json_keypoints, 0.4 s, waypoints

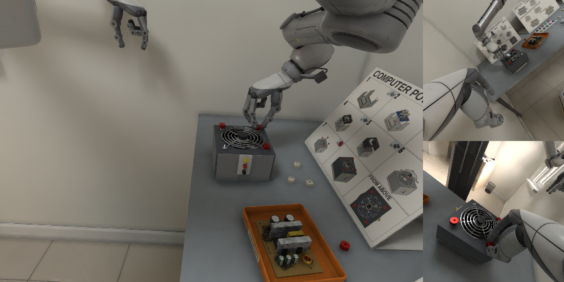R 623 -137 111, -3 1 -100, -67 74 3, 9, tips 16 36 134, 26 62 135, 7 61 134, -11 44 65. L 497 255 272, 0 0 -100, -56 83 0, 31, tips 13 -18 134, 16 -84 136, 7 -47 80, -11 -43 71. Base. Camera -1 -447 438, 69 52 -50, 63 -77 7
{"right": {"points": [626.6, -138.9, 230.6, 633.1, -148.1, 110.2, 613.8, -126.6, 111.0], "thumb": [16.2, 36.4, 134.0], "index": [25.6, 62.1, 135.0], "middle": [6.6, 61.0, 133.5], "ring": [-10.6, 43.8, 65.2]}, "left": {"points": [497.2, 255.4, 391.9, 482.7, 276.4, 271.8, 511.5, 233.7, 272.0], "thumb": [13.2, -17.8, 134.4], "index": [16.3, -84.1, 135.8], "middle": [6.9, -46.8, 79.9], "ring": [-10.8, -43.5, 71.4]}, "base": [0.0, 0.0, 0.000]}

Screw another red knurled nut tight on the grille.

{"right": {"points": [621.7, -142.8, 229.6, 621.1, -148.3, 109.3, 623.8, -128.5, 110.1], "thumb": [17.2, 47.3, 130.9], "index": [24.5, 57.3, 133.5], "middle": [6.5, 59.8, 133.0], "ring": [-10.6, 44.8, 61.7]}, "left": {"points": [497.3, 255.1, 392.0, 482.8, 276.4, 272.1, 511.5, 233.8, 272.0], "thumb": [13.1, -17.8, 134.5], "index": [16.3, -84.0, 135.8], "middle": [6.9, -47.0, 80.0], "ring": [-10.8, -43.6, 70.7]}, "base": [0.2, -0.1, 0.001]}
